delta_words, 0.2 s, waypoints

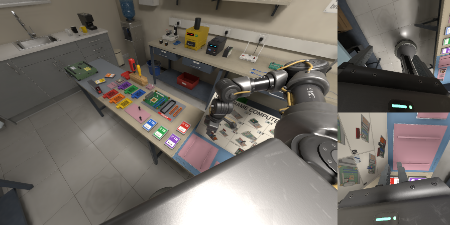R 235 576 343, 0 100 0, -40 0 -92, 20. L -548 267 157, 0 100 0, 92 0 39, 110. Base. Camera 705, 0 77 64, 100 0 0

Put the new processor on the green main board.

R left 1 near 1 tipaway 0 L tipaway 0 B438504430
